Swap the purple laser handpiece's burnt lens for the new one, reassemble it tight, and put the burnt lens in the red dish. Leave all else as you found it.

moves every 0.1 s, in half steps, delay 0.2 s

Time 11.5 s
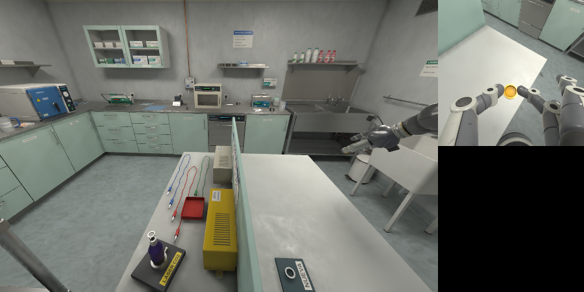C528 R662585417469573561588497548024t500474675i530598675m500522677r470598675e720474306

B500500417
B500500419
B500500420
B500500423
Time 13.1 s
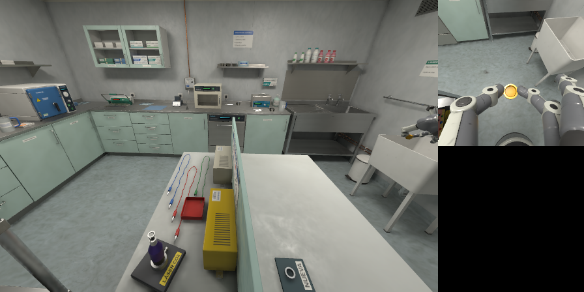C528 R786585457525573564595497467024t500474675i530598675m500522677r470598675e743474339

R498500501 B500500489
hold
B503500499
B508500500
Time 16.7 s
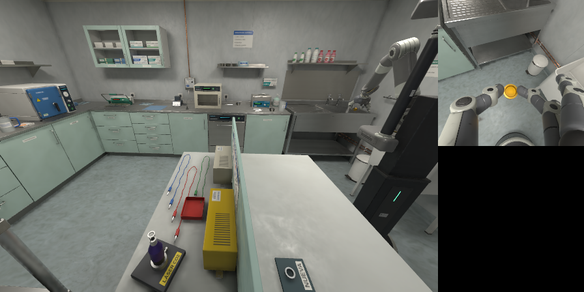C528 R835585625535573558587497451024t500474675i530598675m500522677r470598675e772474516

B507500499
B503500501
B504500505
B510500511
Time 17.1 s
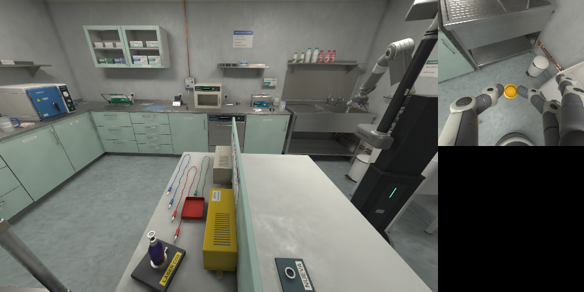C528 R837585631536573558587497451024t500474675i530598675m500522677r470598675e773474522

B516500517
B522500523
R498500501 B527501529
B533501535
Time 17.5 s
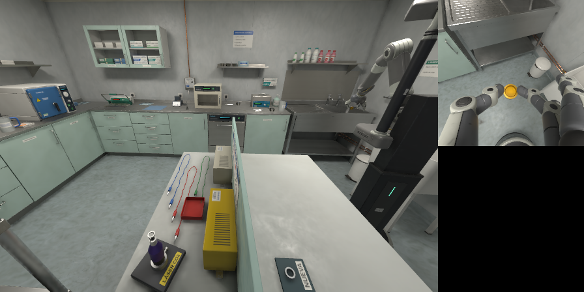C528 R833585636534573560589497454024t500474675i530598675m500522677r470598675e773474526

B538501539
R499502503 B542502543
B546502549
B551502553
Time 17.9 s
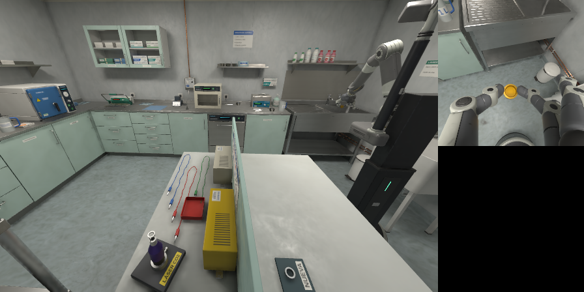C528 R818585653528573563593497463024t500474675i530598675m500522677r470598675e770474537

B555503557
R499500503500498500500 B559503562
B562504564
B564504567
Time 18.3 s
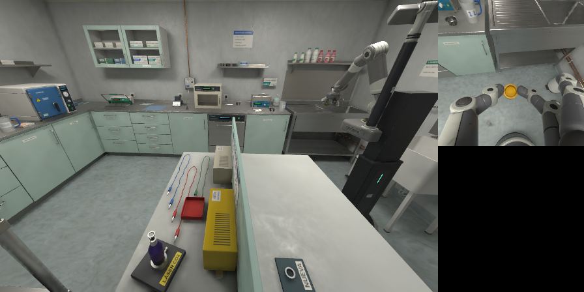C528 R792585677517573566598497478024t500474675i530598675m500522677r470598675e762474555

R498502500 B567504568
B569505570
B571505573
B572505573
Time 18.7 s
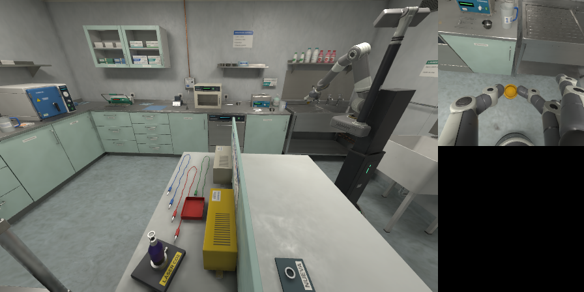C528 R753585701502573568600497500024t500474675i530598675m500522677r470598675e750474576

B573505574
B572505575
B572506575
B572506574
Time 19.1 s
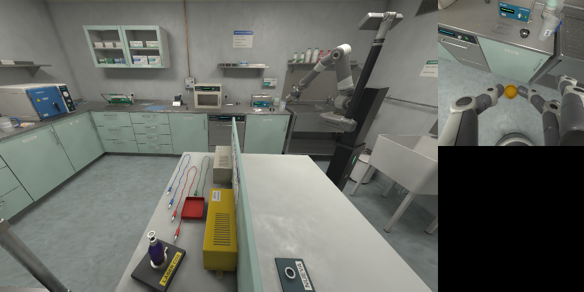C528 R705585718487573567597497523024t500474675i530598675m500522677r470598675e731474595

B571505572
B569505569
R501498498 B567505569
B565505566
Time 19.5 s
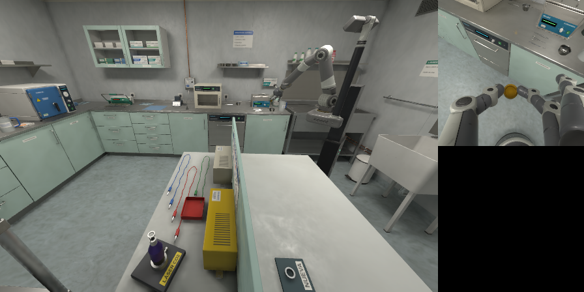C528 R653585723472573562589497545024t500474675i530598675m500522677r470598675e707474610

B562504562
B559504559
B555504557
B551504552
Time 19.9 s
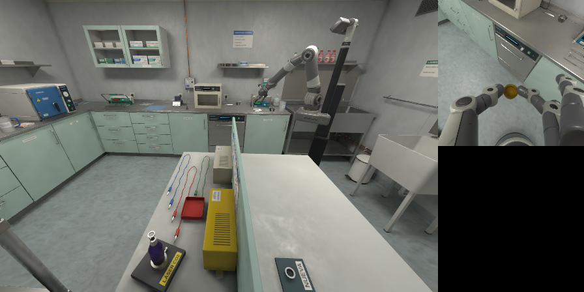C528 R607585717459573555578497562024t500474675i530598675m500522677r470598675e684474618

B547503546
R502500501 B543503541
B538502537
R503498500 B533502530
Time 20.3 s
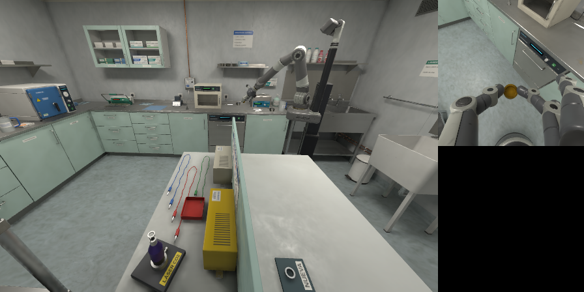C528 R572585705451573547566497575024t500474675i530598675m500522677r470598675e664474620

B527502524
B522501518
R503498503 B516501512
B511501508
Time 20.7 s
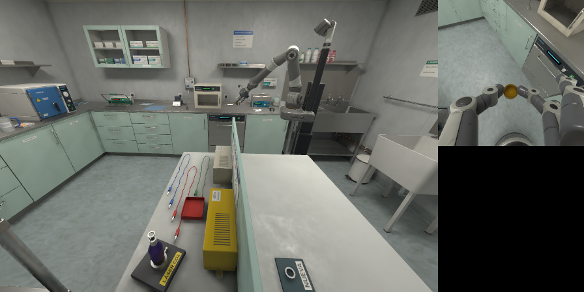C528 R551585695446573542558497581024t500474675i530598675m500522677r470598675e651474620

B505501504
hold
hold
hold
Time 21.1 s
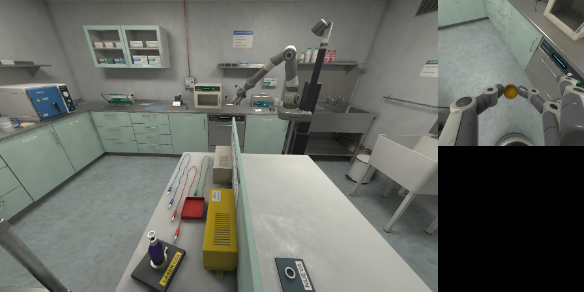C528 R543585692444573540555497583024t500474675i530598675m500522677r470598675e646474621

hold
hold
R500500500
hold
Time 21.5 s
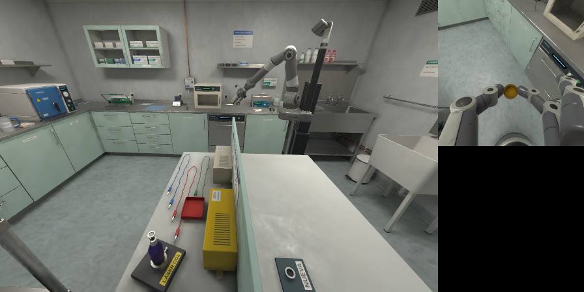C528 R543585692444573540555497583024t500474675i530598675m500522677r470598675e647474621

hold
hold
B500500500
E509500
E531500
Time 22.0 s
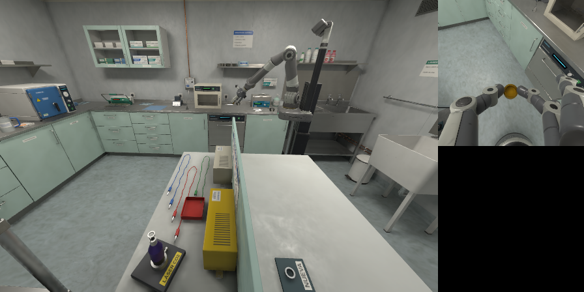C528 R543585692444573540555497583024t500474675i530598675m500522677r470598675e647474621

E563500
E596500
E622500
E639500
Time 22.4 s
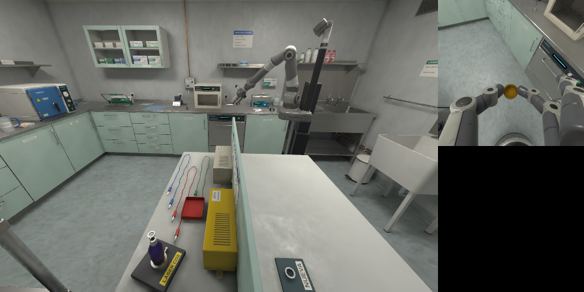C528 R543585692444573540555497583024t500474675i530598675m500522677r470598675e647474621

E642500
E634500
E612500
E581500
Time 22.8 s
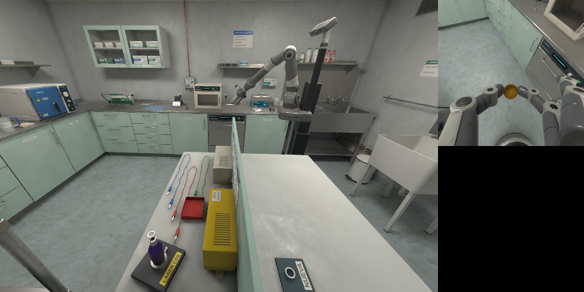C528 R543585692444573540555497583024t500474675i530598675m500522677r470598675e647474621

E546500
hold
hold
hold
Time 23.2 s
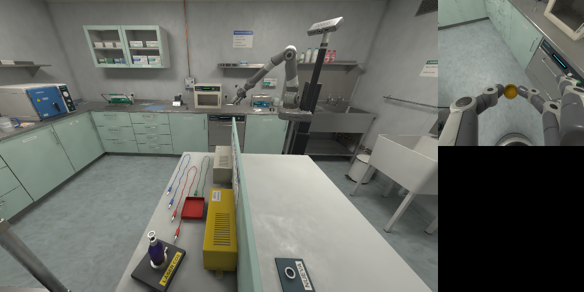C528 R543585692444573540555497583024t500474675i530598675m500522677r470598675e647474621

hold
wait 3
B502500500
B506500501
B510500501
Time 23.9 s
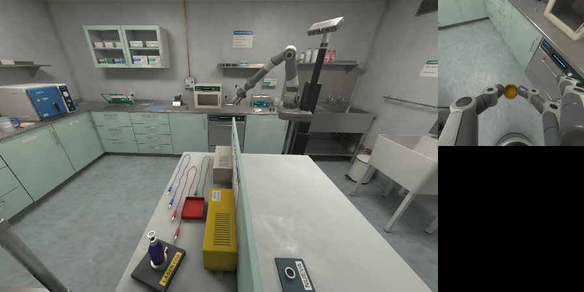C528 R543585692444573540555497583024t500474675i530598675m500522677r470598675e647474621

B514500500
B518500500
B521500500
B525500500
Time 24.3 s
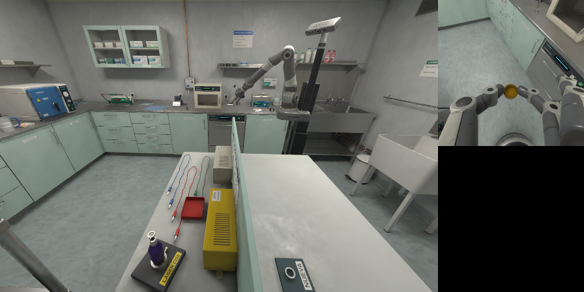C528 R538585691444573539554497584024t500474675i530598675m500522677r470598675e643474622

B529500500
B532500501
B535500501
B538499502
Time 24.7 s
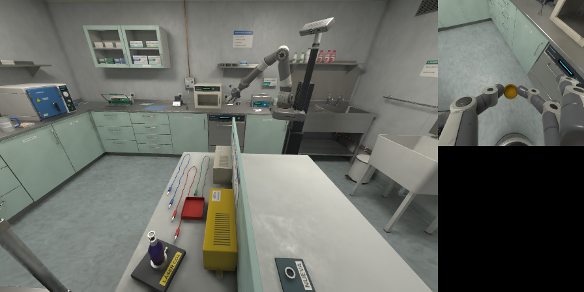C528 R528585692443573538553497585024t500474675i530598675m500522677r470598675e632474624

B541499503
B545500506
B548500507
B551499506
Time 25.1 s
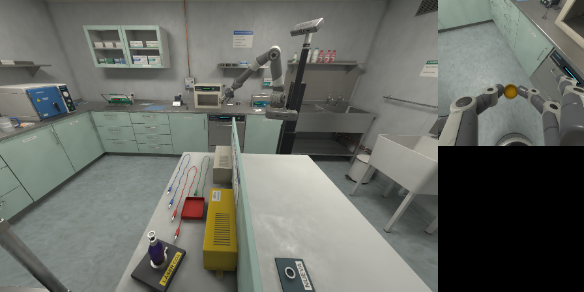C528 R511585694443573538552497585024t500474675i530598675m500522677r470598675e616474627

B553499507
B556500510
B559500511
B561500509
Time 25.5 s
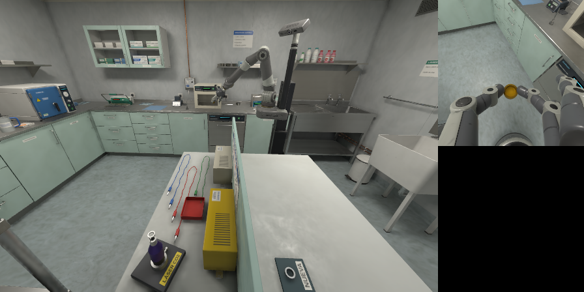C528 R485585696442573536550497587024t500474675i530598675m500522677r470598675e595474631

B563500510
B565500511
B567500511
B568500512
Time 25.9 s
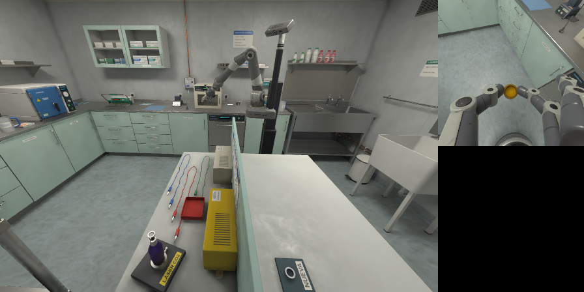C528 R457585697441573535547497588024t500474675i530598675m500522677r470598675e569474635

B570501512
B571501512
B572501511
B573500511
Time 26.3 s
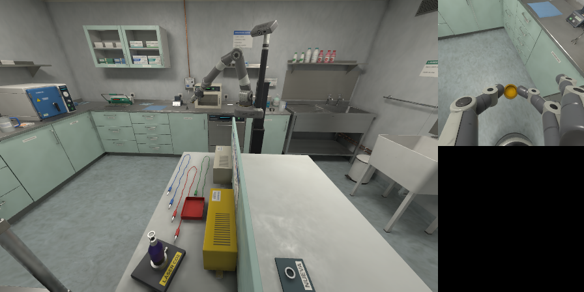C528 R425585696440573532544497590024t500474675i530598675m500522677r470598675e540474639

B574500511
B575501512
B575501513
B575501511
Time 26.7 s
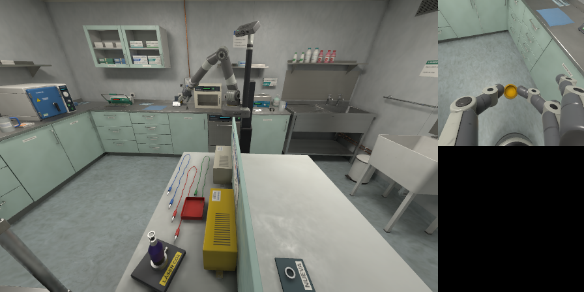C528 R392585696439573530541497591024t500474675i530598675m500522677r470598675e509474642

B575501511
B575501511
B575501511
B574501511
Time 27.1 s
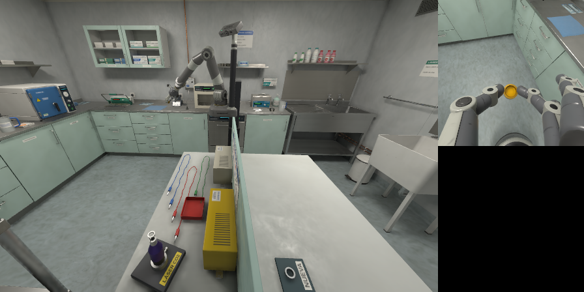C528 R357585693438573528538497592024t500474675i530598675m500522677r470598675e476474643

B573501511
B572501510
B571501510
B569500510
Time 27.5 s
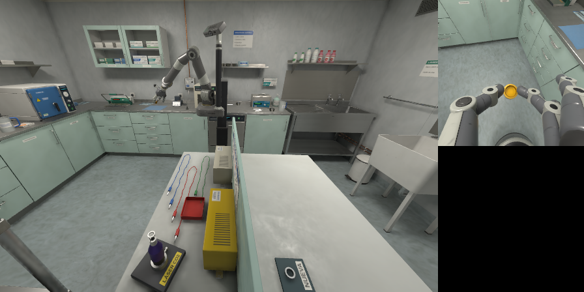C528 R324585689437573526535497594024t500474675i530598675m500522677r470598675e444474644

B568500510
B566501511
B564501511
B562500509
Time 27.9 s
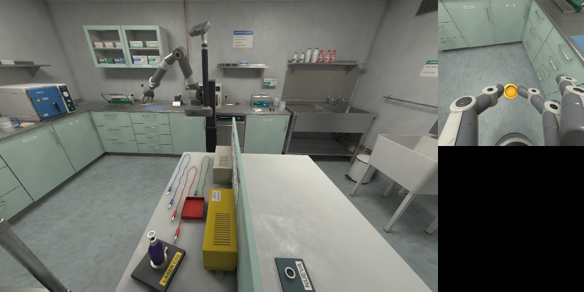C528 R293585685436573524532497595024t500474675i530598675m500522677r470598675e414474643

B560500508
B557501510
B555501510
B553500507
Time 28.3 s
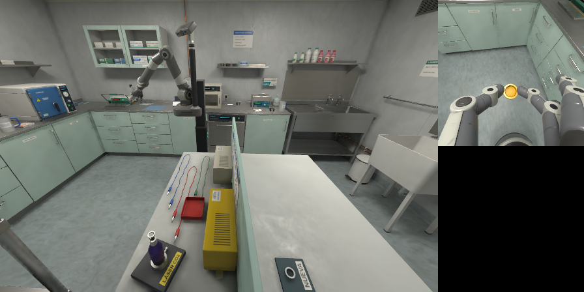C528 R265585680435573522529497596024t500474675i530598675m500522677r470598675e387474642

B550500506
B546500508
B543500507
B541500506
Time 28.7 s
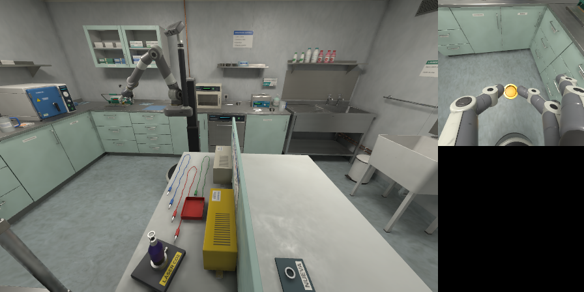C528 R241585675435573520527497596024t500474675i530598675m500522677r470598675e364474640

B538500507
B534500506
B530500505
B527500504
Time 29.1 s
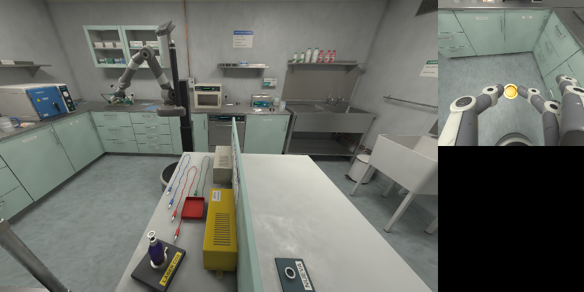C528 R224585671434573519525497597024t500474675i530598675m500522677r470598675e347474638

B524500504
B520500503
B516500503
B512500502
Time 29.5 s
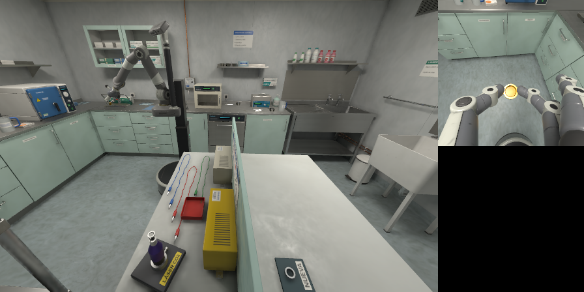C528 R212585669434573518524497597024t500474675i530598675m500522677r470598675e335474637

B509500502
B505500501
hold
hold
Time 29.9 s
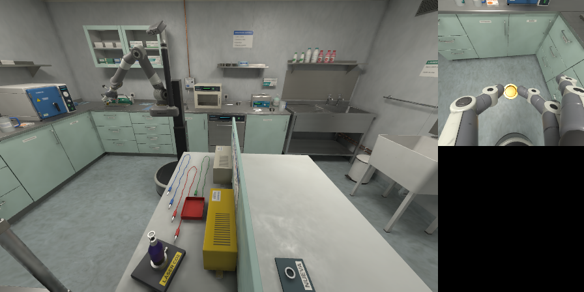C528 R208585667434573518523497597024t500474675i530598675m500522677r470598675e329474636

hold
hold
hold
B501500502
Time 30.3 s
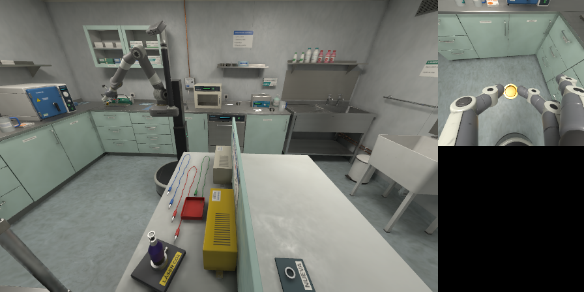C528 R208585667434573518523497597024t500474675i530598675m500522677r470598675e329474636

B504500505
B508500510
B511500515
B514500519
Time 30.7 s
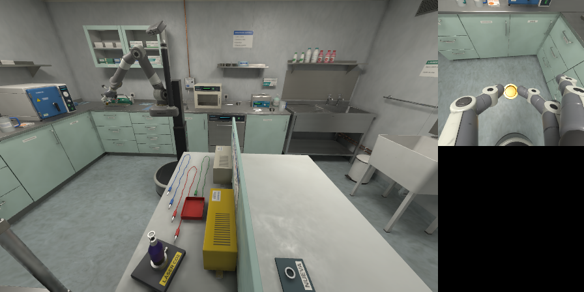C528 R207585666434573517522497598024t500474675i530598675m500522677r470598675e328474636

B517500524
R499500499 B521501528
B524501532
B527501535
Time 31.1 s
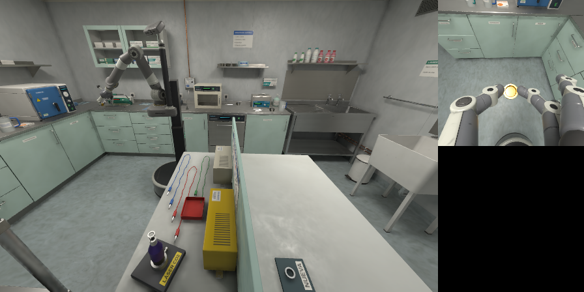C528 R200585655433573513516497599024t500474675i530598675m500522677r470598675e324474633

R500500500 B530501539
B533501543
B535502548
B538502552
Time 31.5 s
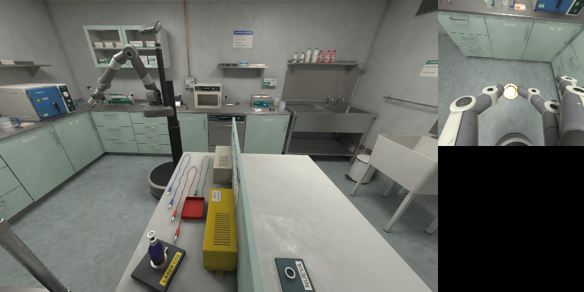C528 R190585634432573505504497600024t500474675i530598675m500522677r470598675e316474627

R502500499 B541502553
B544502556
R499500498 B546503561
B548503565
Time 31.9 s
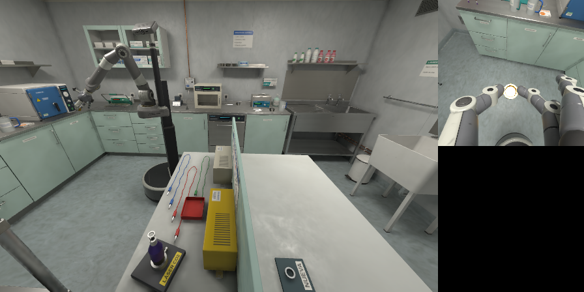C528 R182585607432573496490497599024t500474675i530598675m500522677r470598675e307474617

B550503566
B552504568
B555504572
R501500498 B556504573
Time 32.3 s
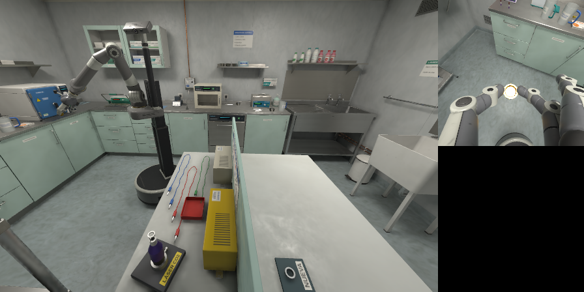C528 R176585562434573481469497595024t500474675i530598675m500522677r470598675e297474602

B558504575
B559505578
B560505580
B561505580
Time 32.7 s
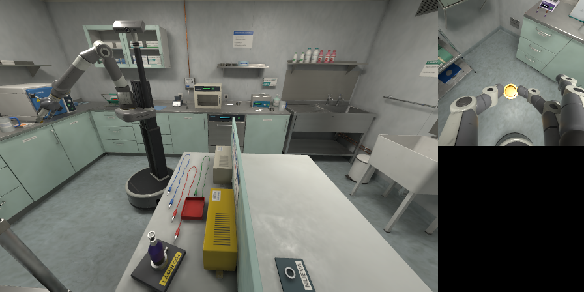C528 R180585515441573466447497585024t500474675i530598675m500522677r470598675e289474582

B562505580
B563505582
B564506583
B564506584
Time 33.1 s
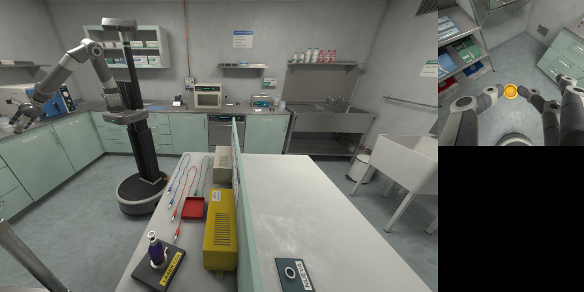C528 R198585467451573452428497569024t500474675i530598675m500522677r470598675e286474559

B563506583
B564506583
B564506583
B564506583
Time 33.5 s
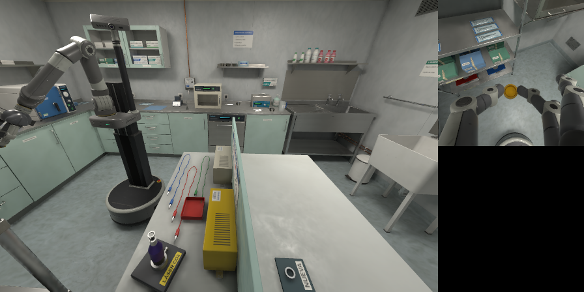C528 R228585423466573441412497547024t500474675i530598675m500522677r470598675e289474535

B563506581
B562506580
B561505578
B560505575
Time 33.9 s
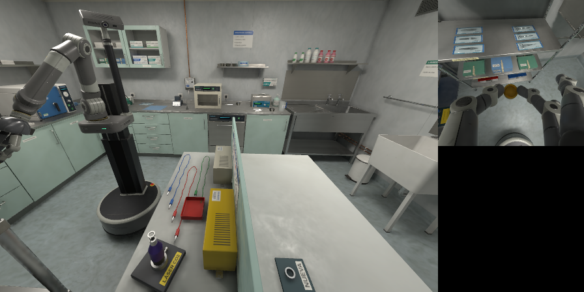C528 R270585388482573434403497522024t500474675i530598675m500522677r470598675e298474513

B559505575
B558505573
B557504570
B555504568
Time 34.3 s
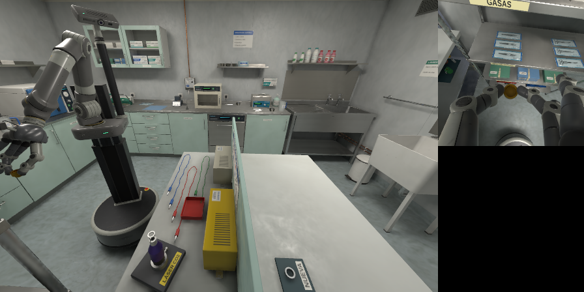C528 R315585367500573432400497497024t500474675i530598675m500522677r470598675e312474495

B553504566
B551503563
B549503560
B547503559
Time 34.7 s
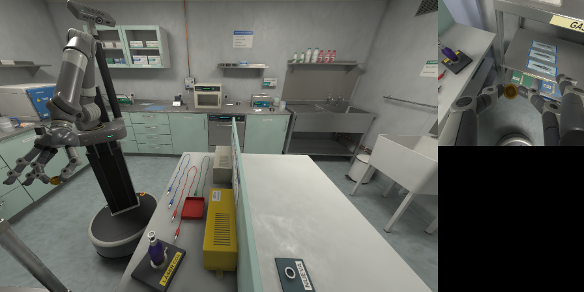C528 R355585359513573433403497477024t500474675i530598675m500522677r470598675e329474481

B545503555
B542502551
R498500500 B539502547
B537502545
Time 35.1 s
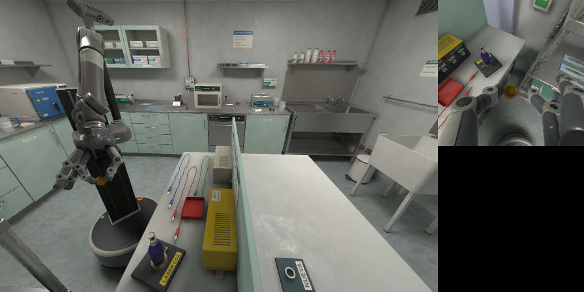C528 R399585359527573437410497457024t500474675i530598675m500522677r470598675e345474473

B534501542
B531501537
B529501534
R498498500 B526501531
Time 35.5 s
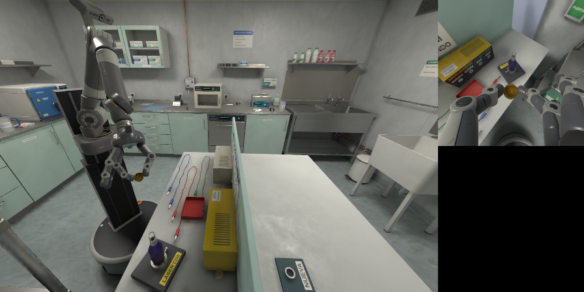C528 R428585364536573442417497444024t500474675i530598675m500522677r470598675e358474469

B522500526
B519500522
B516500520
B513500517
